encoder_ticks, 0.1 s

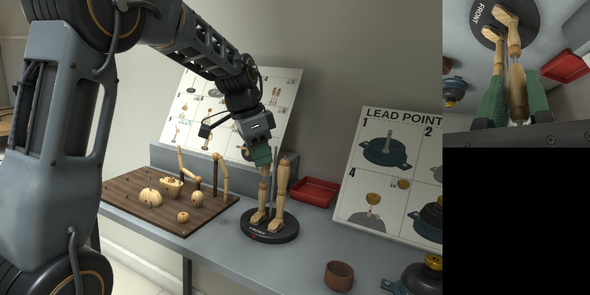R joints -9 10 102 -18 57 58, 520 25 159, 26 -23 -94, 65 76 0, 24. Torso joints 328. Base. Camera -28 -338 387, 72 63 -31, 67 -75 3
1942,2160,3203,1838,2695,2711,24,328,0,0,2048

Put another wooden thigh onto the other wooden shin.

1940,2164,3210,1835,2684,2717,0,328,0,0,2048
